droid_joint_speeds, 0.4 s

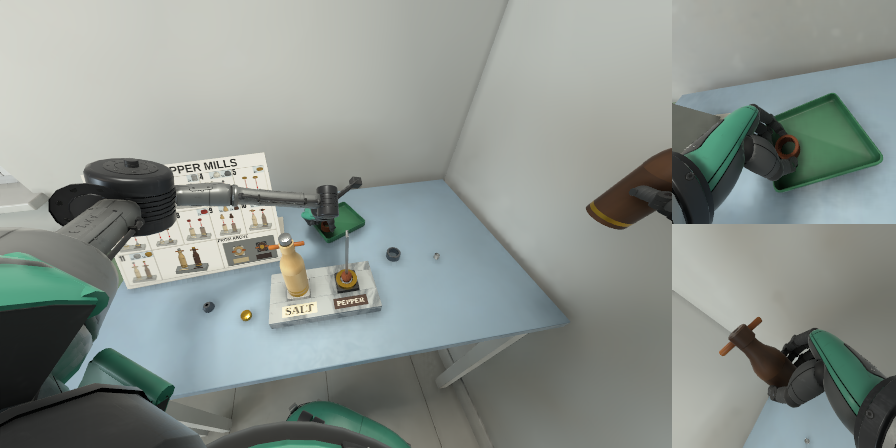R joints -18 57 26 140 28 -38 123, 486 -268 352, 70 70 -14, 71 -70 0, 47, tips 16 14 124, 21 75 125, 4 75 125, -13 73 122, -28 90 109. L joints 82 45 -103 91 39 -73 127, 580 261 25, 21 -13 -97, -50 -87 1, 22, tips 15 -21 124, 16 -71 125, 7 -46 63, -10 -43 56, -22 -42 51. Torso joints 293. Base. Head 21 40. Camera 112 31 531, 66 28 -70, 36 -93 -3

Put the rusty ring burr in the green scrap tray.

[0.02, 0.01, -0.02, -0.01, -0.01, 0.00, 0.01, 0.67, 0.000, 0.000, 0.000, 0.000, 0.000, 0.000, 0.000, 0.000, 0.000, 0.000, 0.000, 0.000, 0.000, 0.000, 0.000, -0.02, -0.01, 0.01, -0.02, -0.01, 0.01, -0.01, 0.93, 0.000, 0.000, 0.000, 0.000, 0.000, 0.000, 0.000, 0.000, 0.000, 0.000, 0.000, 0.000, 0.000, 0.000, 0.000, 0.000, 0.000, 0.000, 0.000, 0.00, 0.00]
